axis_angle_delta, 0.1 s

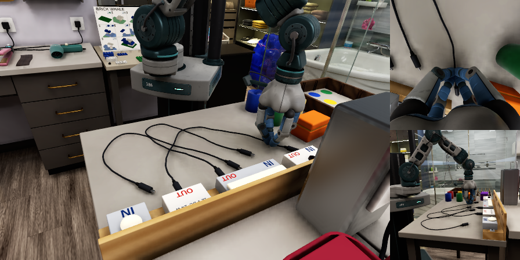R 342 410 20, 1 0 -100, -39 92 0, 0, tips 0 -9 160, 9 0 160, 0 9 160, -10 0 160. Base. Camera 908 334 360, -83 -20 -53, -26 96 5

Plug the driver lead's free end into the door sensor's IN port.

position: -0.5 -1.4 -0.2; rotation: -0.07 0.07 -1.00 5.5; thumb: 0.0 3.7 -3.0; index: -5.0 0.0 -4.8; middle: 0.0 -5.0 -4.8; ring: 5.0 0.0 -4.8
base: 0.0 0.0 0.0
